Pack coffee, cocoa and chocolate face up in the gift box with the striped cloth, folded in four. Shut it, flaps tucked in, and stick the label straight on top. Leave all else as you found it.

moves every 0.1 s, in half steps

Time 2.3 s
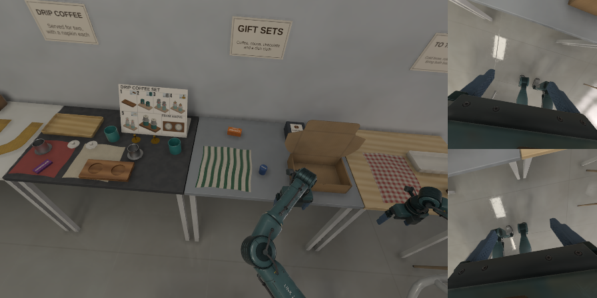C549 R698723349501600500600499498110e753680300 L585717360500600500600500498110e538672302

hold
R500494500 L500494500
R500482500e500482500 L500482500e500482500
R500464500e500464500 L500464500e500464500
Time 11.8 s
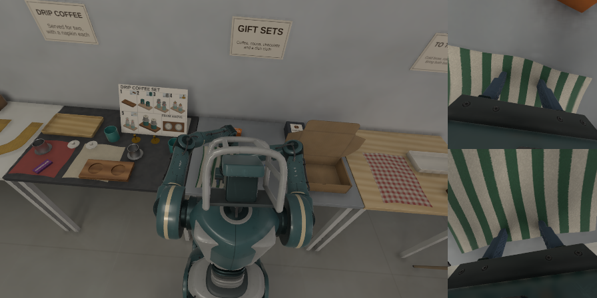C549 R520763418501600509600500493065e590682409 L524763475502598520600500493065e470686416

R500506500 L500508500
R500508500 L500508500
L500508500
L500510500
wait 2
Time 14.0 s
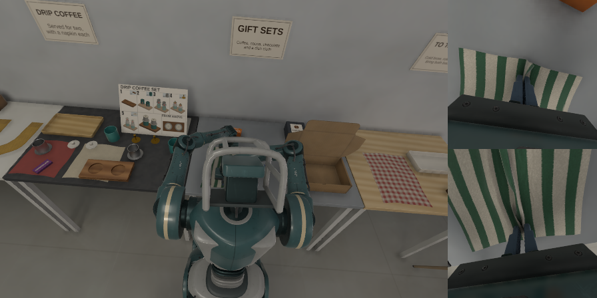C549 R520763418500600509600500493009e590682409 L524764475501598521600500493003e470687416

R502508499500500500495
hold
hold
hold
R507484500 L507484500
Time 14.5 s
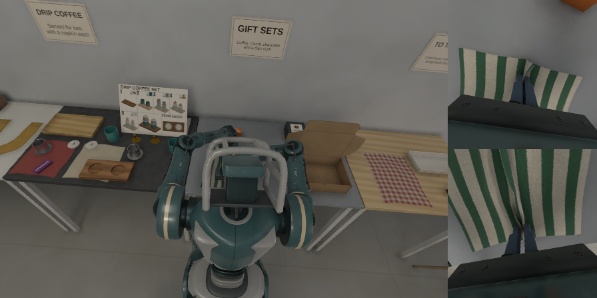C549 R520763418500600510600500493009e590682409 L524764475501598521600500493003e470687416

R515458497 L513458498
R519444496 L521436498
R522436497 L522432497
R528436498 L527434496
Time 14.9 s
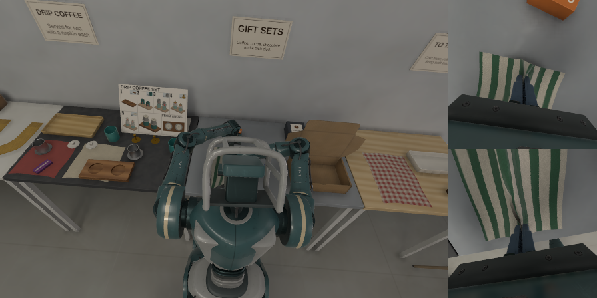C549 R524752417500600509600500493004e596675408 L528752475501598521600500493003e472681416

R530440499500500500490 L532438497e524468493
R538442498 L539440497e536472492
R544444497 L544442497e541476489
R547446497 L545446496
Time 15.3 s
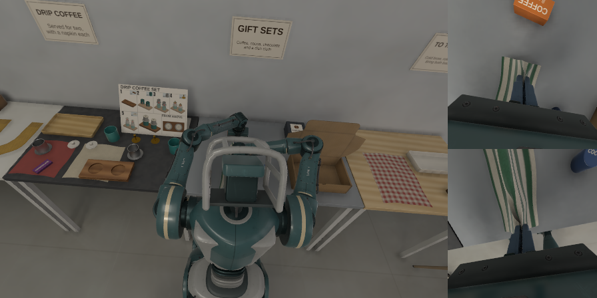C549 R532738417500600510600500493003e605668403 L536738474501598520600500493003e479675414

R542452498 L542452498
R521474498 L522474500
R496498501499500498500 L496498501501500497500
R469524504498500494500 L468524503501500494500
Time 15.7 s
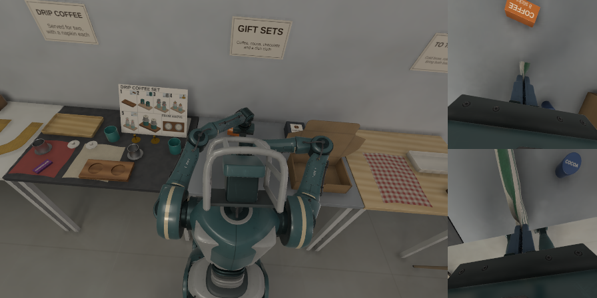C549 R537732416500600509600500493003e610665401 L541732474502598521600500493003e484673413

R453542503499500491500 L453542506499500491500
R449548503499500488500 L447548504498500487500
R449546503500500486500 L449546503500500486500e424514509
R448546502500500486500 L449544503500500486500e431516506
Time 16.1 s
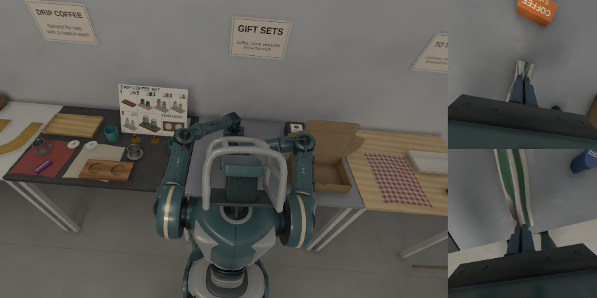C549 R526742417510599508599491493003e594669407 L530742475510597520599491493003e468676415

R447544504500500486500 L447546504497500485500e430526500
R448544506500500486500 L447546504497500485500e432526496
R447544504500500486500 L449544503499500484500
R448546502500500486500 L449544503499500484500
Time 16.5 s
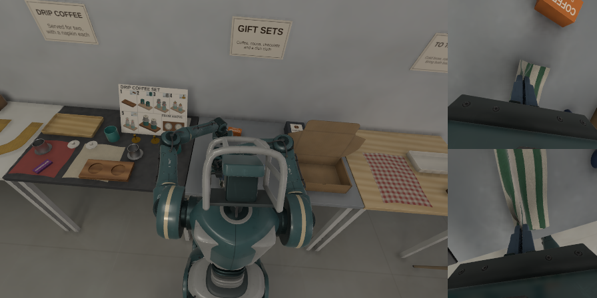C549 R515752418521597507598479493003e574675409 L519752475521596519598480493003e453682415

R449544503500500486500 L450544505500500486500
R456538503499498488500 L455538504499500488500
R462530502499498491500 L462532502499500488500
R479516502501500494500 L479518502
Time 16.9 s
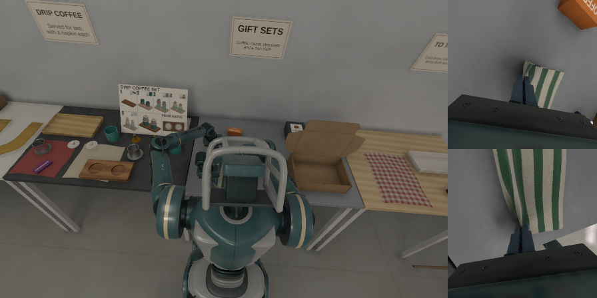C549 R505760418530595507595470494003e558682407 L509760476531593519595470494003e442689412

R493506500501500497500
R500502500
L500500500
hold
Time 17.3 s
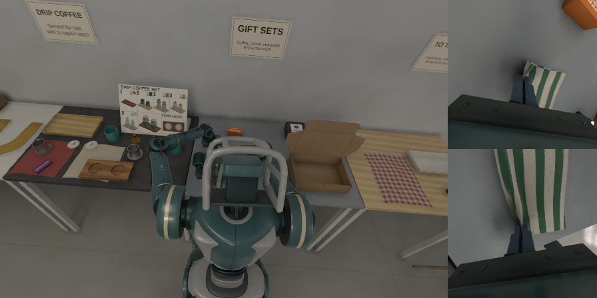C549 R504761419531595507595469494004e557683406 L508761476531593519595469494003e442690412

hold
R500502500500500500522 L498498501500500500524
R497502499
R496502501 L496498501
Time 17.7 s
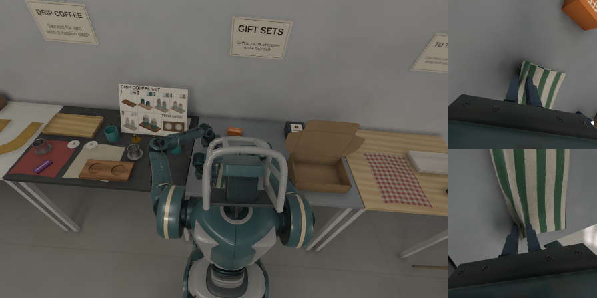C549 R503761419531595507595469494021e556683406 L508761476531593519595469494019e442690412

R491498501 L490496500
R484496501 L482494502
R477492501 L475492503
R470486501 L471486500
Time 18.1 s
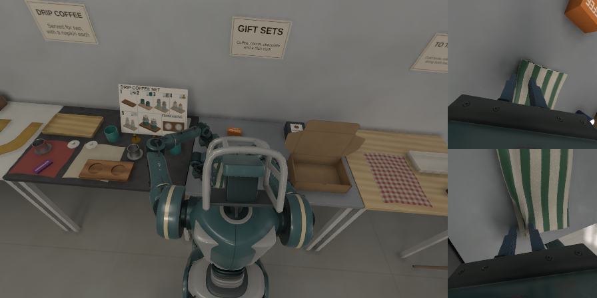C549 R499760419531595507595469494026e553683405 L503759476531593519595469494027e439689411

R468478503501500504500 L470476501501500504500
R475464503501500516500 L477464501500500514500
R484454501503500525500 L484454501501500523500e515450504
R491450501501500526500 L493452500501500526500
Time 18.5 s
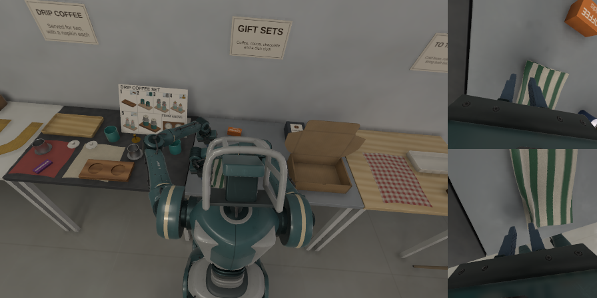C549 R494751419519598508598482494026e555679406 L498751477520596520598481493027e438682411

R496456501500500522500 L494458499501500523500
R498474501502500513500 L496476501500500514500
R497492499501500504500 L498492501501500504500
R500500500
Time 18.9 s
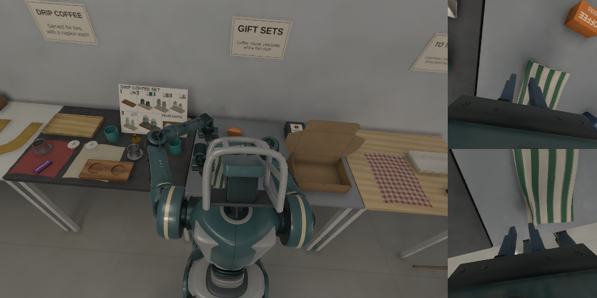C549 R494746419511599508599490493026e561676407 L498746477511597520599490493027e441677412

R500502500 L500500500
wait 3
L502500499
hold
hold
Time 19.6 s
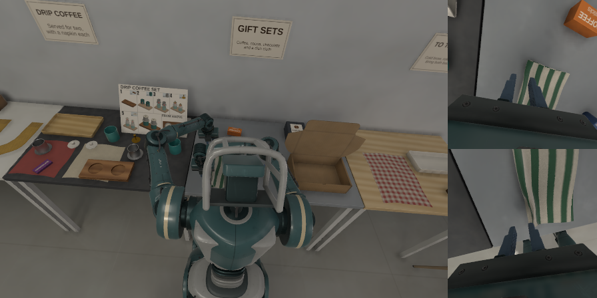C549 R494747419511599508599490493026e561676407 L498746477512597520599489493027e441677412

hold
R514498503499514503539 L501500497500514500539
R531498506497528507500e541488506 L502498492500526500500
R543496507497536509500e559490508 L501498487500536500500
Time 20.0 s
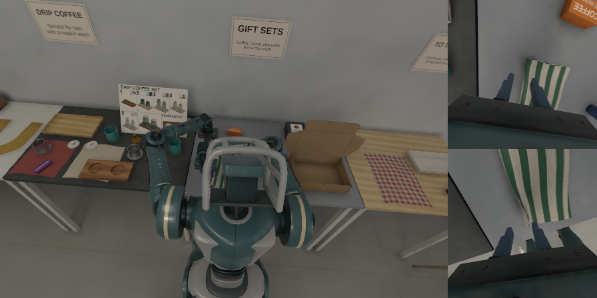C549 R498746420508599506598493480043e565675408 L498746475514597519597489480040e440678411

R549496508496542512500e569496509 L501498484500544500500
R552496508495548513500 L501498484500548500500
R553496510495548513500 L501498484500548500500
R551498511496548512500 L503498483502548499500
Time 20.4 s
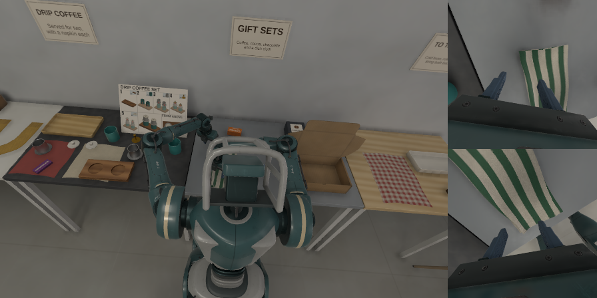C549 R510745422499600502585501447065e581675409 L499745472520597513584489447066e437679411

R551498511496548512500 L502498482502548499500
R548498513496548512500 L501500480500548500500e493504497
R543498517496546512500 L504500481501548502500e496502498
R540502519496546512500 L505502479503548501500e497506499
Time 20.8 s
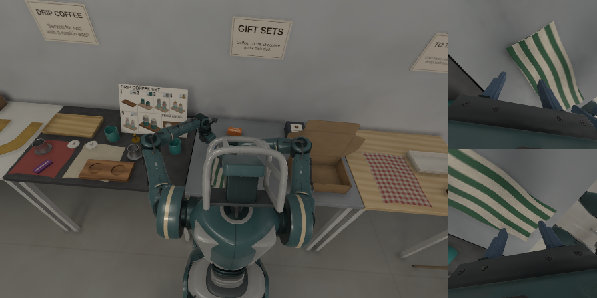C549 R520745425490599501559507420065e595675408 L499745468524597506559490420066e436681410

R536504521495548513500 L506506474503548501500e498508501
R536508531492548510500 L509510467503548501500e493506497
R535512541493548507500 L513514459506548501500e489502495
R530518547493548507500 L514520454507548503500
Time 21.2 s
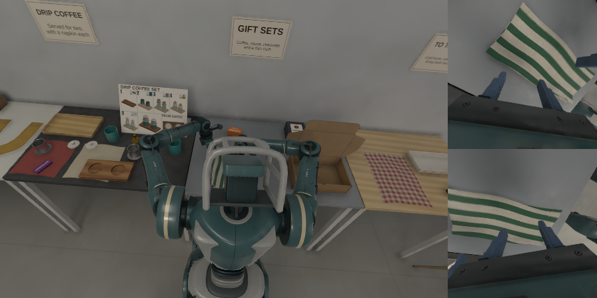C549 R528748433483599501525506403065e605677405 L502748460524597500525494403066e434682409

R523522552493548507500 L518522452508548502500
R515524550493544507500 L520524455508546502500
R510524544493540507500 L516526460507542503500
R508528533496530505500 L513530469504530502500
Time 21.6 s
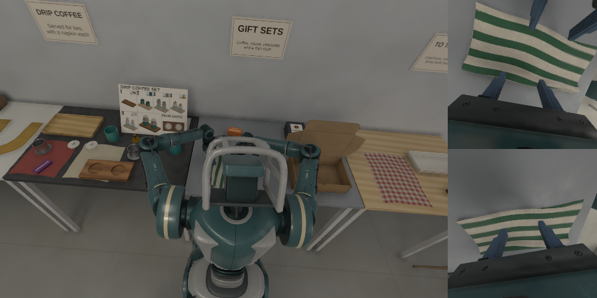C549 R531753443478598502493501400065e607682405 L505753450522597498493500400066e433684409

R505534521497516502500 L508534480503516501500
R502540511498506501500 L503538491
R499538503 L501538497e503512501
R500524500 L500526500
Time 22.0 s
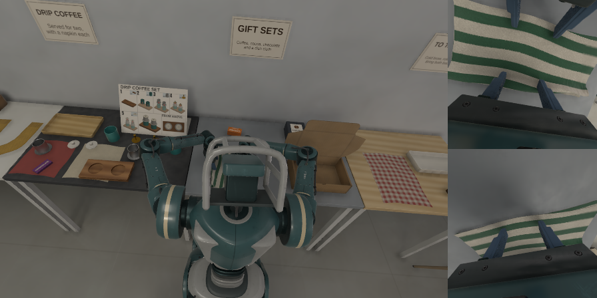C549 R532761445477597502488499401065e606687406 L506761448522598498488500401066e433688409

hold
hold
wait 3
R500500500
L498498501
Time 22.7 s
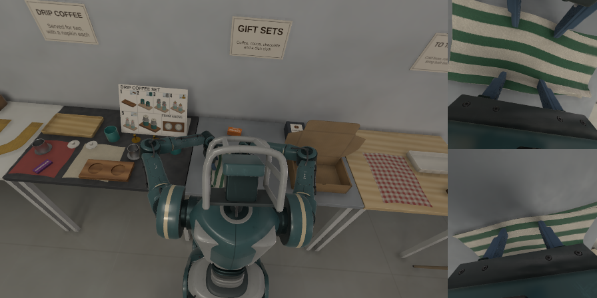C549 R532761445477597502488500401065e606687406 L506761448522598498488500401066e434688409

hold
L500500500
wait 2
R500504500 L500504500
R500506500 L500506500
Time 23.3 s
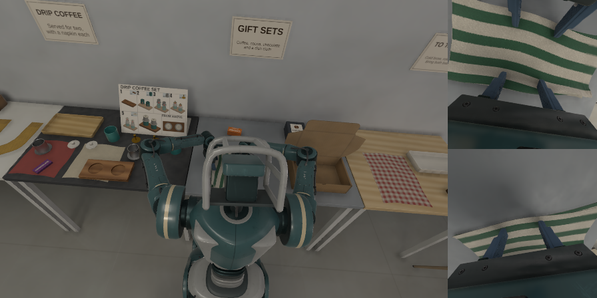C549 R532762445477597502488500401065e606687406 L506762448522598498488500401066e434688409

R500508500 L500508500
R500508500 L500508500
R500508500 L500508500
R500510500 L500506500
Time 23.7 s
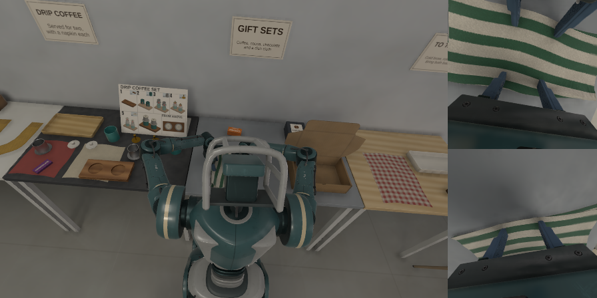C549 R532763445477597503488500401065e605688406 L506763448522597498488500401066e434689409

L500508500
hold
L500510500
hold
L500508500
hold
L500508500500500500500
hold
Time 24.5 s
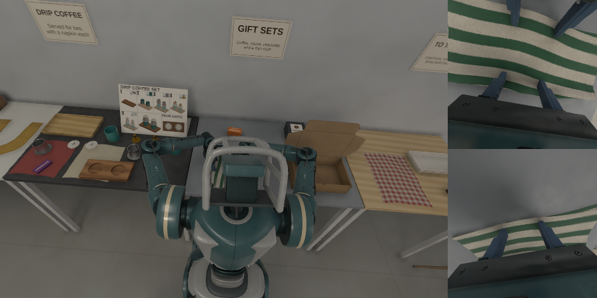C549 R532763445477597503488500401065e605688406 L506763448522598497488500401066e434689409

R500508500500500500490 L500508500500500500490
R500508500500500500490 L500508500500500500490
R502508499500500500490 L500508500500500500490
R502510499499500498490 L500508500500500500490
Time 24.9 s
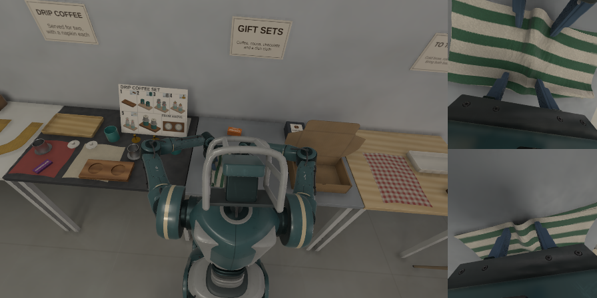C549 R532763445477597503488500401046e605688406 L506763448522598497488500401052e434690409

R502510499499500498490 L498508501500500500490
R500508500500500500490 L498508501500500500490
R502508499500500500490 L498508501500500500490
R502510499500500500490 L498510501500500500490
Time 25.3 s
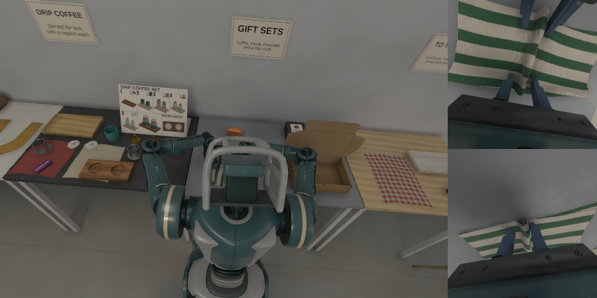C549 R532763445477597503488500401027e605688406 L506763448522597497488500401032e434690409

R502510499499500498490 L498508501500500500490
R502508499499500498490 L498508501500500500490
R500510500500500500490 L500508500500498500490
R500510500500500500492 L500510500500498500491
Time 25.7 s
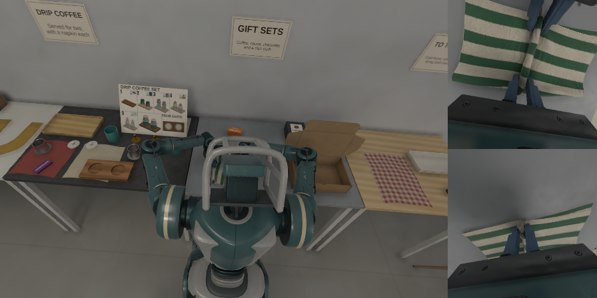C549 R532763445477597504488501401009e605688406 L506763448522597498488500401013e434690409

R502508499497500499494 L498508501500500500492
L497508499498500501494
R502510499 L497508499498500501494
hold
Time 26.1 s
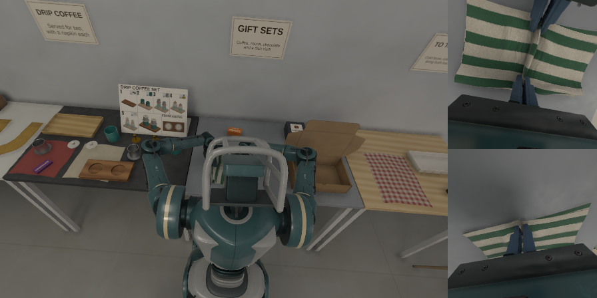C549 R532763445477597503488500401005e605688406 L506763448522597498488500401004e434690409

L497510499
hold
hold
hold
hold
hold
hold
L497508499
hold
hold
L499510498
hold
hold
hold
L497508499
hold
L497510499
hold
hold
hold
hold
hold
hold
L497508499
hold
L497510499
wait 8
L497508499
hold
hold
R502480499 L499480498
R502450499 L499450498
